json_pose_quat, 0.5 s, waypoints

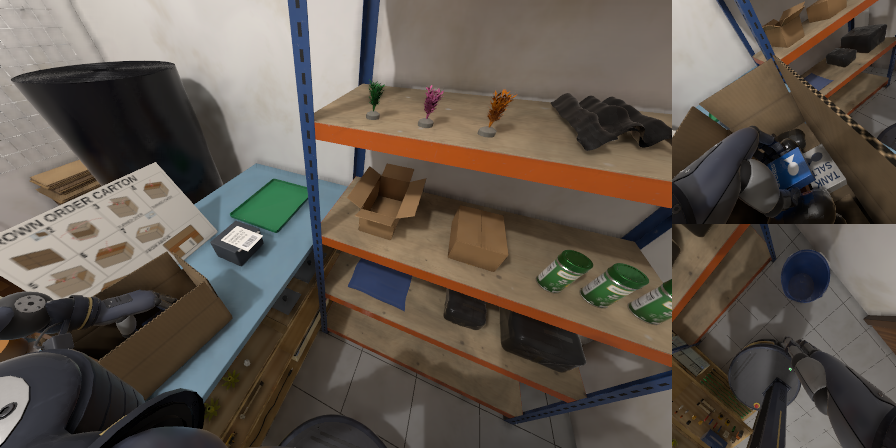R 90 -381 811, 3 88 -47, 6 -47 -88, 30, tips 56 104 74, 27 144 97, 4 153 102, -18 145 97, -40 122 85. L 221 491 849, -5 -17 -98, -95 31 0, 40, tips 15 -18 124, 21 -73 125, 4 -73 126, -12 -73 121, -27 -72 109. Base. Head 17 43. Camera 129 24 1399, 70 22 -68, 30 -96 0
{"right": {"position": [0.090, -0.381, 0.811], "rotation": [0.515, -0.856, -0.017, -0.030], "gripper": 0.030, "thumb": [0.056, 0.104, 0.074], "index": [0.027, 0.144, 0.097], "middle": [0.004, 0.153, 0.102], "ring": [-0.018, 0.145, 0.097], "little": [-0.040, 0.122, 0.085]}, "left": {"position": [0.221, 0.491, 0.849], "rotation": [0.071, 0.584, -0.807, 0.052], "gripper": 0.040, "thumb": [0.015, -0.018, 0.124], "index": [0.021, -0.073, 0.125], "middle": [0.004, -0.073, 0.126], "ring": [-0.012, -0.073, 0.121], "little": [-0.027, -0.072, 0.109]}, "base": [0.000, 0.000, 0.000], "head": [0.300, 0.749]}

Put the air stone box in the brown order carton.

{"right": {"position": [0.090, -0.382, 0.810], "gripper": 0.029, "thumb": [0.056, 0.104, 0.075]}, "left": {"position": [0.220, 0.491, 0.839], "rotation": [0.070, 0.590, -0.803, 0.048], "gripper": 0.025, "thumb": [0.015, -0.040, 0.119], "index": [0.021, -0.061, 0.123], "middle": [0.004, -0.068, 0.124], "ring": [-0.012, -0.071, 0.121], "little": [-0.026, -0.072, 0.109]}, "head": [0.298, 0.749]}
